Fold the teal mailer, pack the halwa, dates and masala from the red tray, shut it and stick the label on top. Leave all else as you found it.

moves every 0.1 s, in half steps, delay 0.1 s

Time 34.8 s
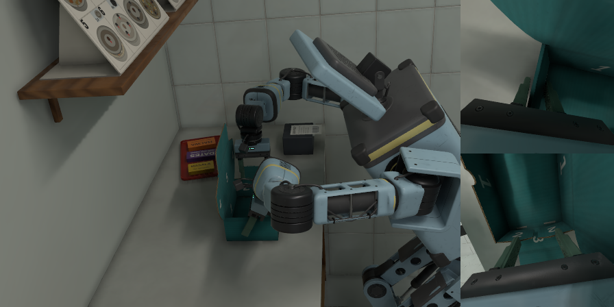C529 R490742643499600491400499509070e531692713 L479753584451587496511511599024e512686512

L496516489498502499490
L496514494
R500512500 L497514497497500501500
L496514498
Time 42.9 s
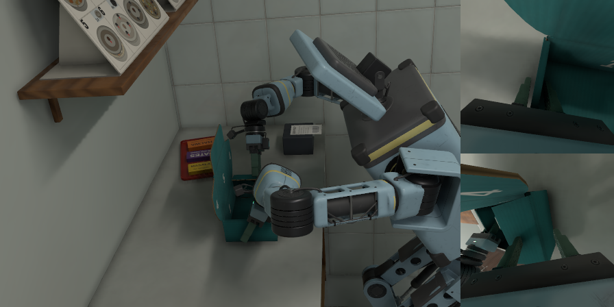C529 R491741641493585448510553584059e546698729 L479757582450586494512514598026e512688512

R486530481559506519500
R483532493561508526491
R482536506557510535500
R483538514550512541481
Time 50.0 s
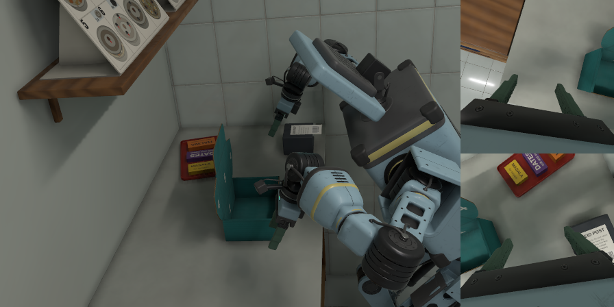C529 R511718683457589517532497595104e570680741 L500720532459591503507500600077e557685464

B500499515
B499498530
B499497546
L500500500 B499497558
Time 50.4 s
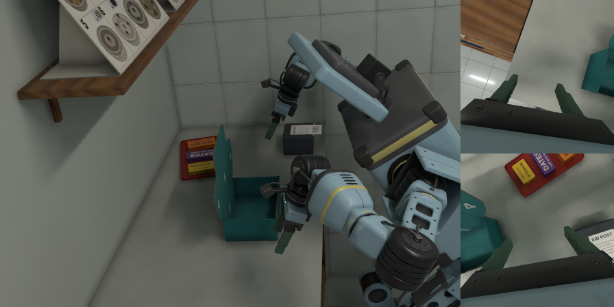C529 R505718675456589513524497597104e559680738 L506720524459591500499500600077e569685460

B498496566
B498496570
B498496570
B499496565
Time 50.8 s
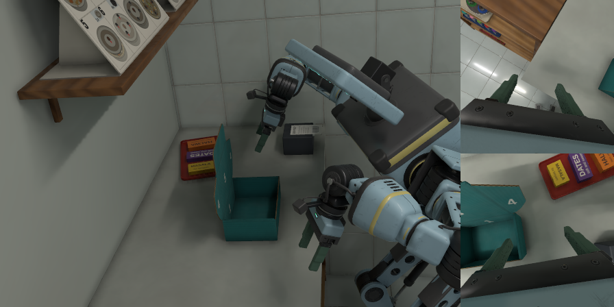C529 R494718656455589505506497600104e539680729 L522720507459591493481499598077e591685456

B499497556
B499498544
B499498530
B500499514
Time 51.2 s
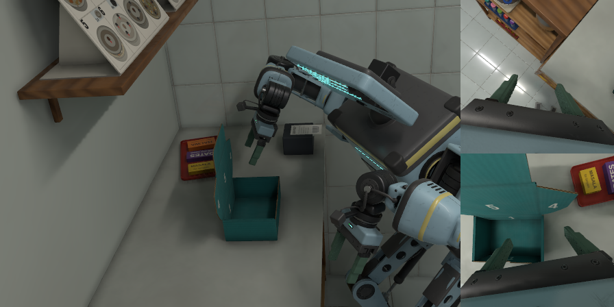C529 R487718637454589498490497599104e517680714 L539720495461591486465499594077e620685456

hold
hold
R500500500
hold
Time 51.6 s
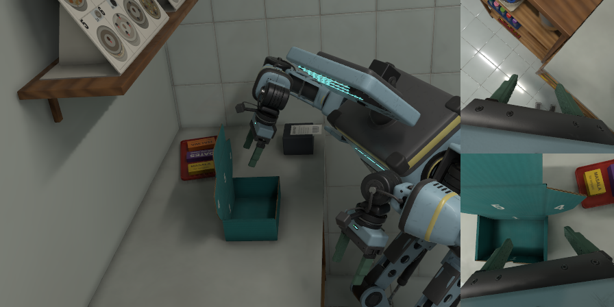C529 R487718637454589498489497599104e516680714 L540720495461591486465500594077e620685456

hold
hold
R506514553501500494500
R510526604499500487500
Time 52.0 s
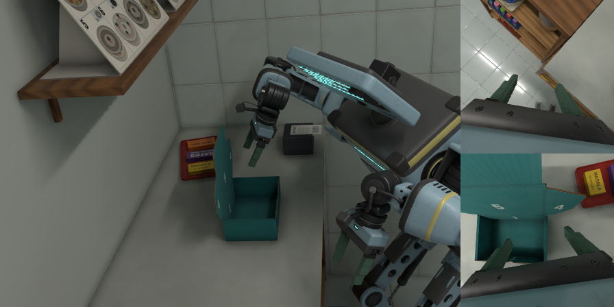C529 R487719640456590498489497599104e519683717 L540720494461591486464499593077e620685456

R509530630498500484500
R502530627500500485497
R486530620502500486500
R467526617503500488494
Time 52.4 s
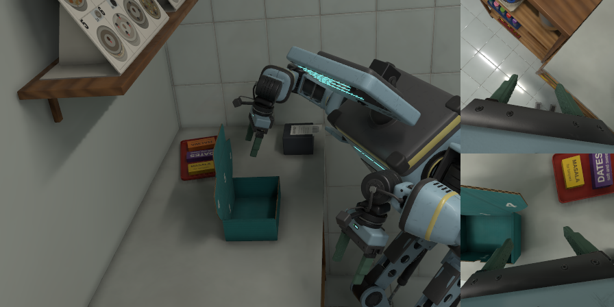C529 R488725665465594497489499599101e536695731 L540720495461591486465500594077e620685456

R450524611501500492500
R439522607500500496495
R431520601502500496500
R423518598502500496495
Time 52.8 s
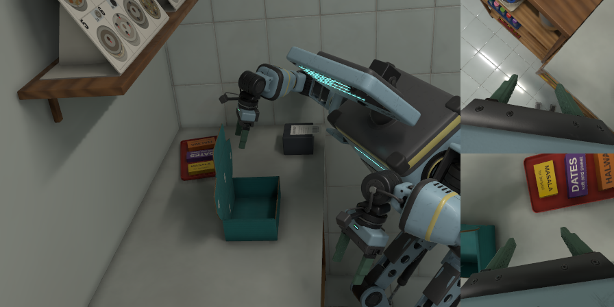C529 R476731691471596497489500599091e550702736 L540720495461591486465500593077e620685456

R420518594
R420518594501500498495
R420518594501500498500
R420516594501500498496
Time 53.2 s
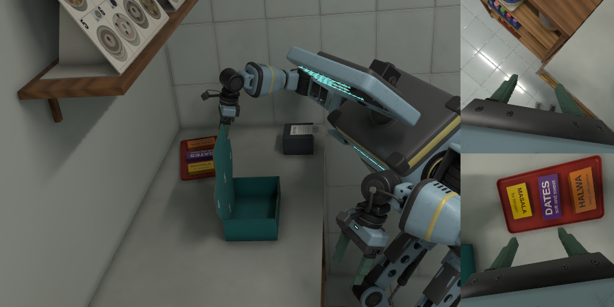C529 R462735710474597497488500599081e547701736 L540720495461591486465500593077e620685456

R421516592501500498500
R421516588501500498496
R429516579501500498500
R439514567501500498500e434478461 Le499500502
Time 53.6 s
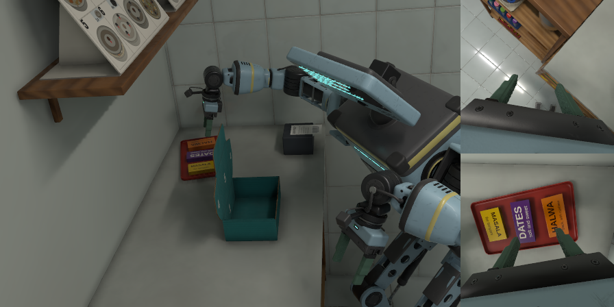C529 R446738730477597497488501599073e536698731 L540720495461591486465500593077e620685456

R453508549503500499500
R468500530
R485502511
R492500503
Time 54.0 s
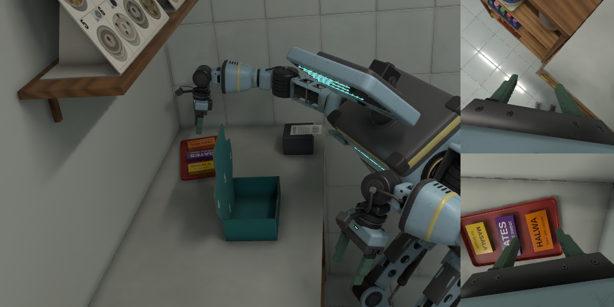C529 R439741740478597497488500599073e525694724 L540720495461591486465500593077e620685456

hold
hold
hold
hold
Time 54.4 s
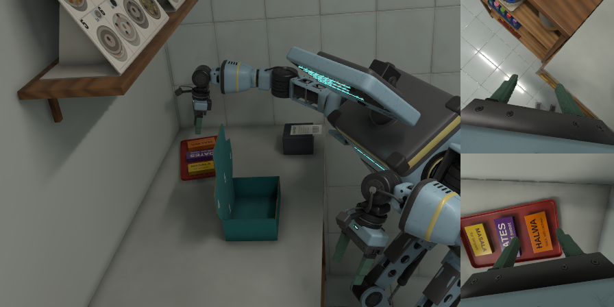C529 R438741740477597497488500599073e524694723 L540720495461591486465500593077e620685456

R504528500500498500500
R509556499500498500497
R511564500500498500500
R507556499
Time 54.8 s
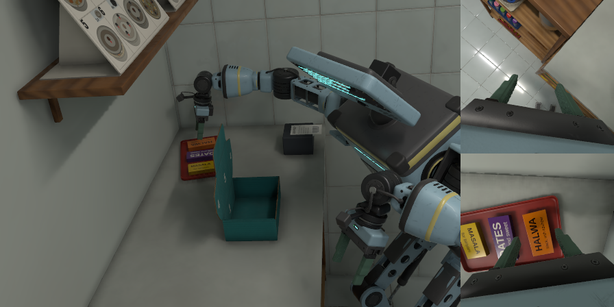C529 R439748740478597497487500599070e526696724 L540720495461591486465500593077e620685456

R503546499
R500536500
R502524501
R500514500
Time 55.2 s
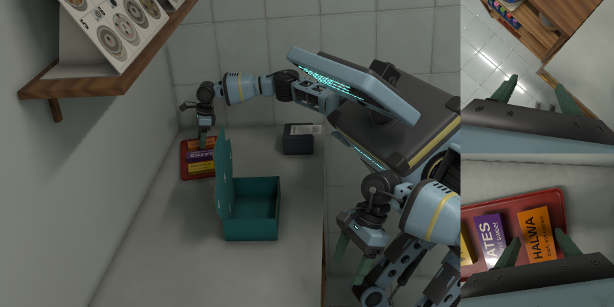C529 R440757740477597497487499599070e527699725 L540720495461591486465500593077e620685456

R500506500
hold
hold
R500500500500500500496
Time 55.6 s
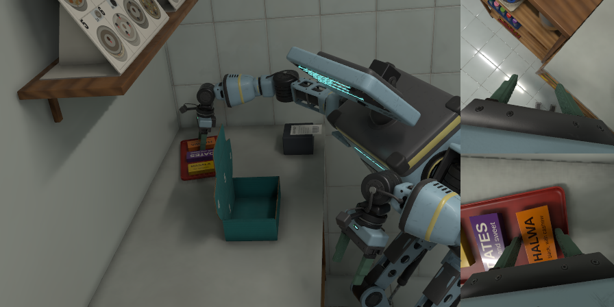C529 R440759740477597497487500599070e527699725 L540720495461591486465500593077e620685456

hold
R500500500500500500496
hold
R500500500500500500496
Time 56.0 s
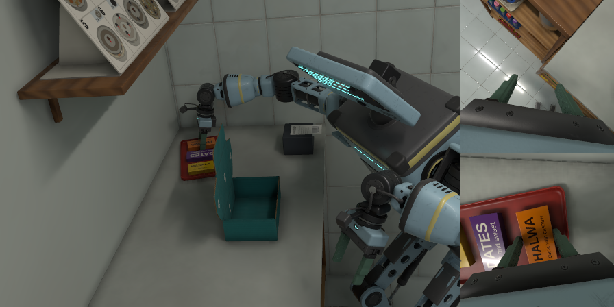C529 R440759740477597497487500599062e527699725 L540720495461591486465500593077e620685456

hold
R500500500500500500496
hold
R500500500500500500496
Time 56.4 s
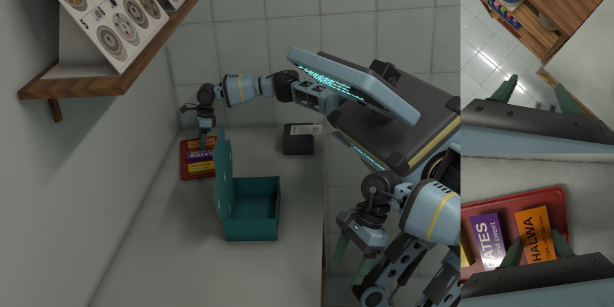C529 R440759740477597497487500599055e527699725 L540720495461591486465500593077e620685456

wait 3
R500464500
R503430497500500500506
R520420478
R538432457500504500500
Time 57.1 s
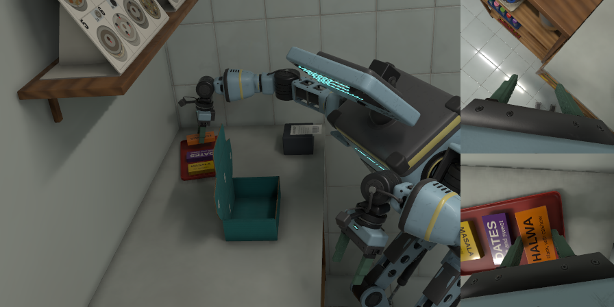C529 R440749739477597497487500599055e527698726 L540720495461591486464500593077e620685456

R554452436500508500500
R566470422499508497500
R575480412499508497500
R580482406498510499500
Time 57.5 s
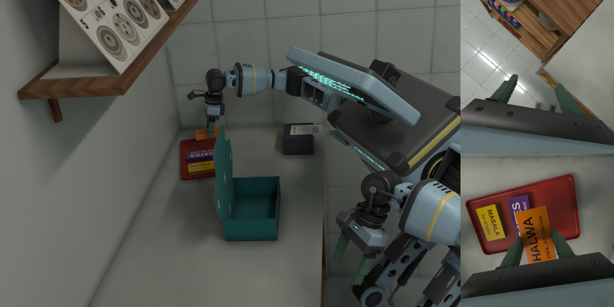C529 R452740725477597499492499600055e538699732 L540720495461591486465500593077e620685456

R583482403498510499500e545520517 Le500498500
R583480403498510499500
R582480400498510499500
R584484401499510497500
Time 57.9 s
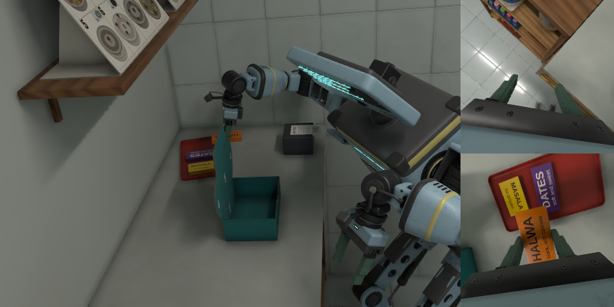C529 R469736704476597500500500600055e548702736 L540720495461591486465500593077e620685456

R584484401499508497500
R582482400499510497500
R575484395499510497500
R563488388499510497500
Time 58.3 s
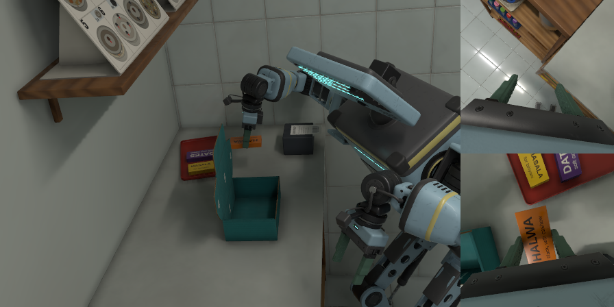C529 R487732683477597502507499600055e549701736 L540720495461591486464500593077e620685456

R547494385499508497500
R531498387
R512502390e407456443
R499506391e405452431
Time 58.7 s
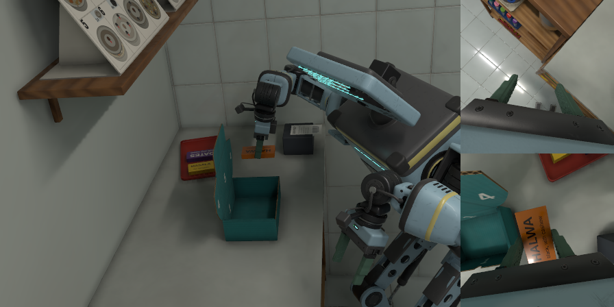C529 R495730659477597503512500599055e534696730 L540720495461591486464500593077e620685456

R489508393e408456419
R482512394500500500500e413464413
R480510394
R479512395
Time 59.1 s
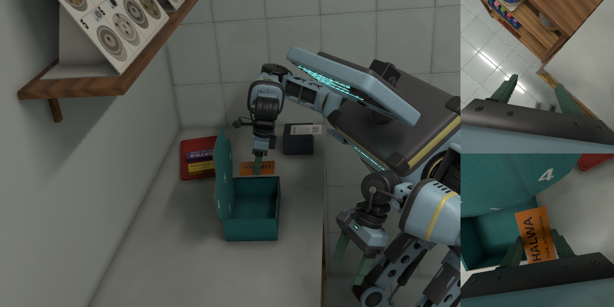C529 R491733634478597503512499599055e510685708 L540720495461591486464500593077e620685456

R482510405
R485508418
R489506439
R492504462e485490463
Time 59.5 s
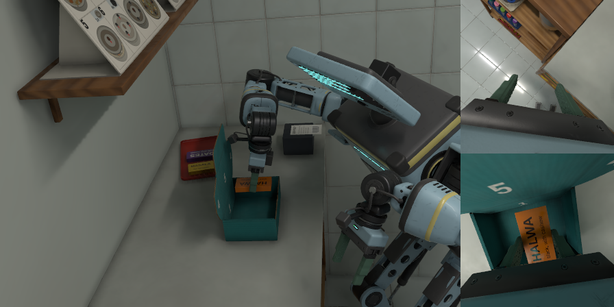C529 R488734617478597503512499599055e501683694 L540720495461591486464500593077e620685456

R495500481
hold
hold
hold
hold
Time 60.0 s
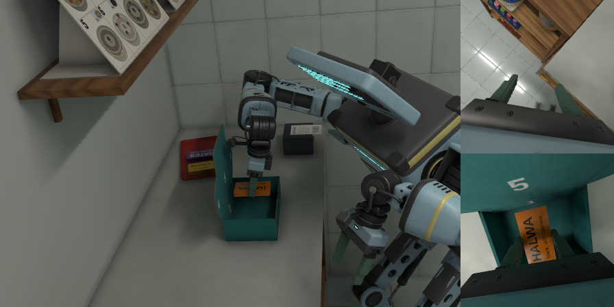C529 R487735613478597503512500599055e499681688 L540720495461591486465500593077e620685456

R498536499
R497572497
R497590497
R497584497
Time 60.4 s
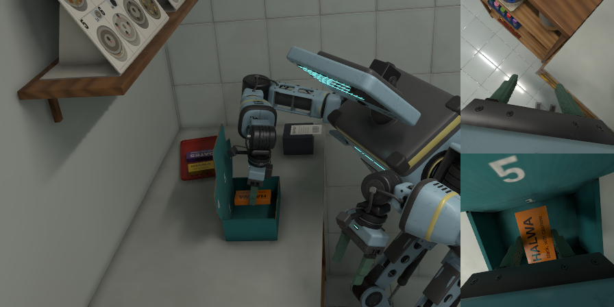C529 R487747613478597503512499599055e497688687 L540720495461591486465500593077e620685456

R500566500e495524496
R500544500
R501526498
R500516500498500499514
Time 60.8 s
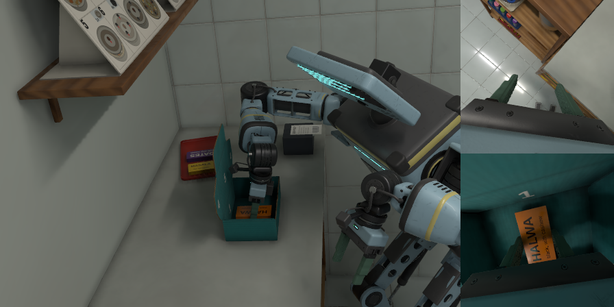C529 R487758613478597503512500599055e497692686 L540720495461591486465500593077e620685456

R500506500
hold
hold
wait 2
R500456500
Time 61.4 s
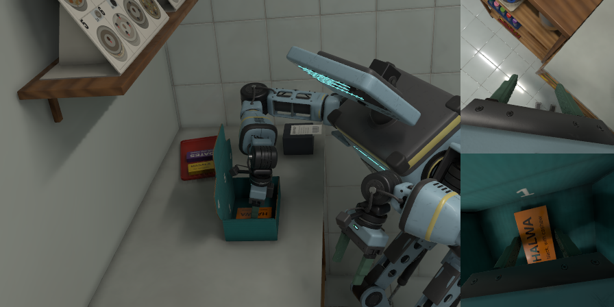C529 R487759613478597502512500599069e497693687 L540720495461591486465500593077e620685456

R500412500
R500394504
R503402514e515452515
R511428555
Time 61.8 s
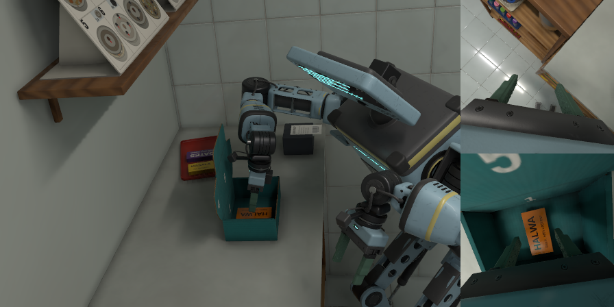C529 R487742613478597502512501599069e499684689 L540720495461591486465500593077e620685456

R521458598502500501500
R524478626
R525486630
R523492629
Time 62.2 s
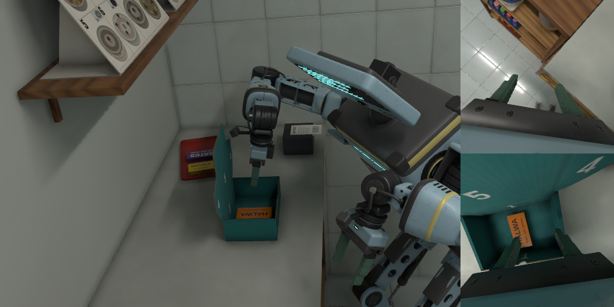C529 R491733635477597502512500599069e513687712 L540720495461591486465499594077e620685456

R517492629
R499496630
R480500628501498498500
R453506619501494498500
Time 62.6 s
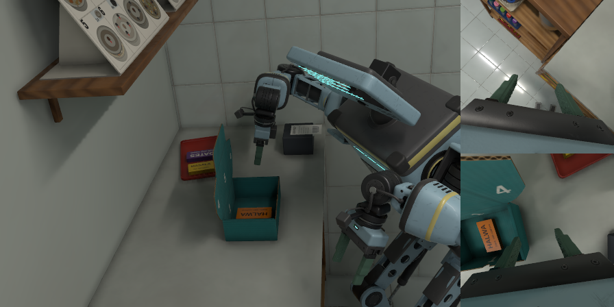C529 R494731659477597502512501599069e531694728 L540720495461591486465499594077e620685456

R430510607500492500500
R411514597502492501500e526516511
R401518588502492501497e500506500
R397518582502492501497e483498493
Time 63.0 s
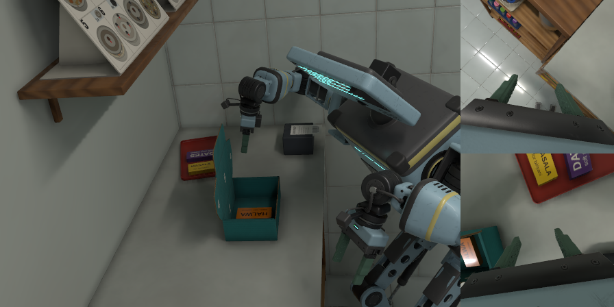C529 R481733683478598501506501600069e545700735 L540720495461591486465499593077e620685456

R395518581501492503500
R394518581501492503500
R396518580502490501500
R405516570502492501500e450486474
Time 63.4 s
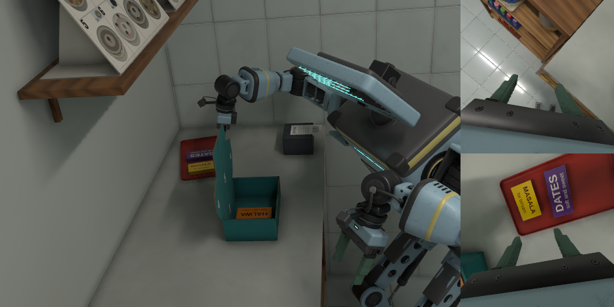C529 R459737701478598500500501600066e540699732 L540720495461591486465500593077e620685456

R418514560501494503500e453482473 Le502496501
R441510542501496503500
R463506525
R481504509
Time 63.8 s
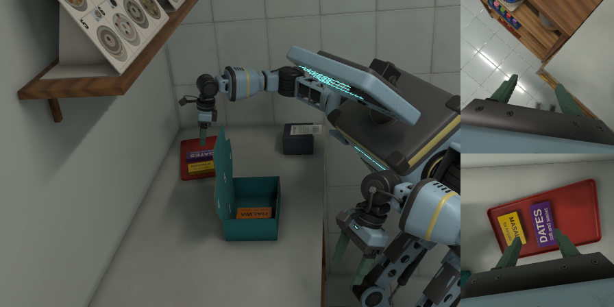C529 R443740715478598498495501600066e530696727 L540720495461591486465500594077e620685456

hold
hold
hold
R500530504500500500503
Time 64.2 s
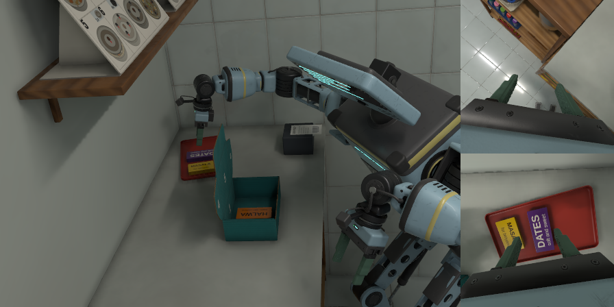C529 R441740716478597499495500600066e528696726 L540720495461591486465500593077e620685456

R501558509500500500505
R502566510
R501556507
R501544503
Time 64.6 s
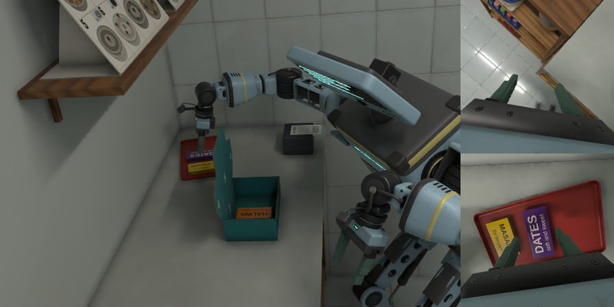C529 R441750717478597499495500600071e529697727 L540720495461591486465500593077e620685456

R501534503
R500524500
R500514500
R500506500
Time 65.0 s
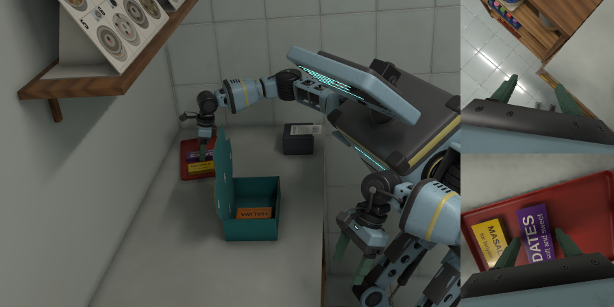C529 R441758718478597499495500600071e529699727 L540720495461591486465500593077e620685456

hold
hold
R500500500500500500496
hold
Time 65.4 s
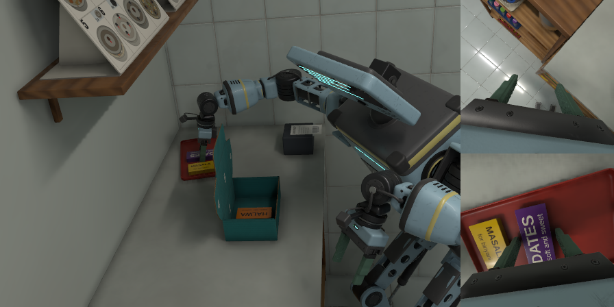C529 R441758718478597499495500600070e529699727 L540720495461591486465500593077e620685456

R500498500500500500496
hold
R500500500500500500496
hold
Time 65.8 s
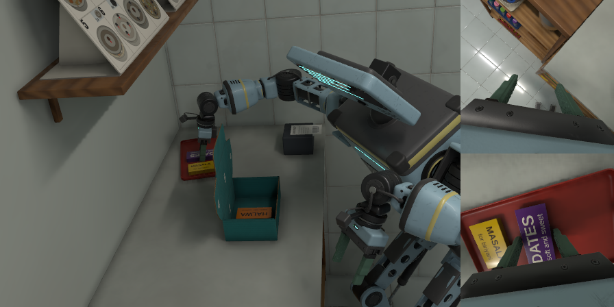C529 R441758718478597499495500600063e529699727 L540720495461591486465500593077e620685456

R500500500500500500496
hold
R500500500500500500496
hold
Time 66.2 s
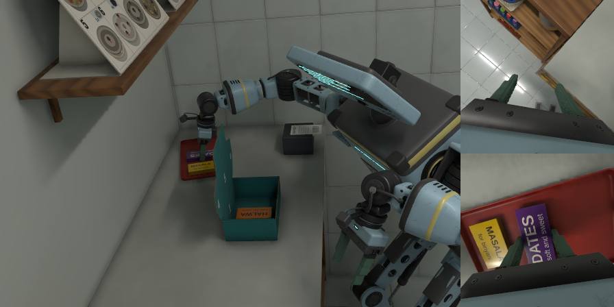C529 R441758718478597499495500600055e529699727 L540720495461591486465500593077e620685456

R500500500500500500496
hold
R500500500500500500496
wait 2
R500464500
R504428495
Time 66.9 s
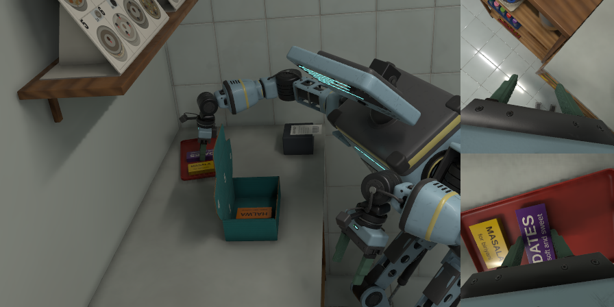C529 R441758718478598499495500600052e529699727 L540720495461591486465500593077e620685456

R525418478500502500500
R549430456500504500500
R573448436500506500500
R591464419500508500500
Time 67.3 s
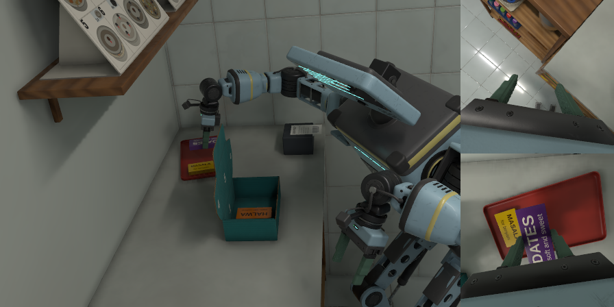C529 R448742711477597500497500600052e533697729 L540720495461591486465500593077e620685456

R599474412501510498500
R600476410499508497500e533512514
R600476410499508497500e520514509 Le496506498
R600474410498508499500
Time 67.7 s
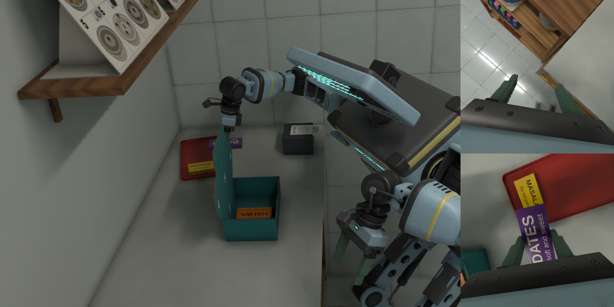C529 R469736693477597502504499600052e542699734 L540720495461591486464500593077e620685456

R595474406498508499500
R588482401499508497500
R570488393499508497500
R548494388e427464458
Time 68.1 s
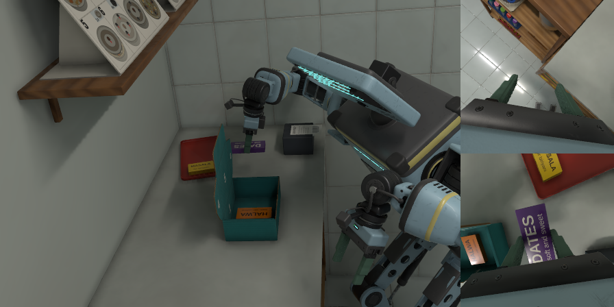C529 R489731669477597503511500599052e538697732 L540720495461591486464500593077e620685456

R525500387501502498500e411454444
R508506386e405450431
R496510387e408460421
R489510389498500499500e414464411
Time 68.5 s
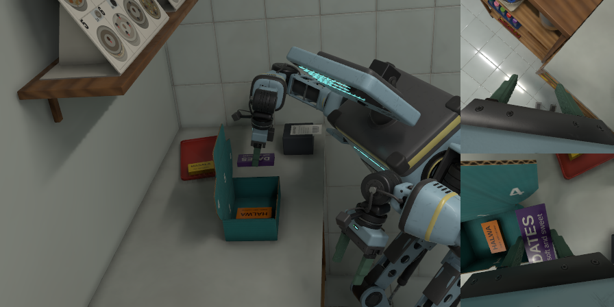C529 R491731645478597504512499599052e518688717 L540720495461591486464500593077e620685456

R487512388
R486512390
R486510400
R489508415
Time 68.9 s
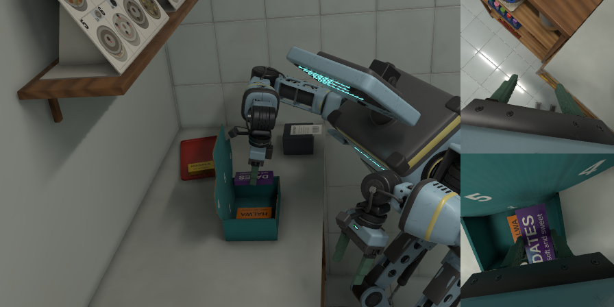C529 R489734624478597503512499599052e506683701 L540720495461591486464500593077e620685456

R493506440
R495502465
R497500486
R500500496
